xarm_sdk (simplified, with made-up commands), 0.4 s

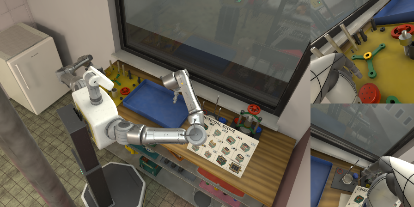R 533 -176 1255, 0 0 -100, 100 0 0, 104, tips 9 -10 133, 25 112 135, 7 113 135, -11 113 131. L 357 762 826, -3 -14 -99, -98 19 0, 47, tips 12 -7 134, 16 -95 136, 7 -47 80, -11 -44 71. Base. Camera -229 -995 2407, 38 56 -74, 82 -57 -1
right.set_servo_cartesian([533.0, -176.1, 1254.7, -179.9, 0.1, 90.0])
right.set_gripper_position(850)
right.move_thumb(8.8, -10.0, 133.1)
right.move_index(24.9, 112.2, 134.9)
right.move_middle(6.5, 112.7, 135.3)
right.move_ring(-11.4, 113.1, 131.3)
left.set_servo_cartesian([356.6, 762.2, 825.9, 180.0, -8.1, -101.0])
left.set_gripper_position(386)
left.move_thumb(11.5, -7.4, 133.9)
left.move_index(16.5, -94.9, 135.5)
left.move_middle(7.1, -46.6, 80.4)
left.move_ring(-10.8, -43.7, 71.0)
base.move(0.0, 0.0, 0.0)

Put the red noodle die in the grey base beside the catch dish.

right.set_servo_cartesian([533.1, -175.8, 1254.7, -179.9, 0.1, 90.0])
right.move_thumb(8.8, -9.9, 133.1)
left.set_servo_cartesian([356.9, 762.5, 803.8, 180.1, -7.8, -100.9])
left.set_gripper_position(328)
left.move_thumb(12.5, -12.9, 133.9)
left.move_index(16.5, -88.3, 135.5)
left.move_middle(7.1, -46.6, 80.5)
left.move_ring(-10.8, -43.8, 70.9)
base.move(-0.1, 0.1, 0.0)
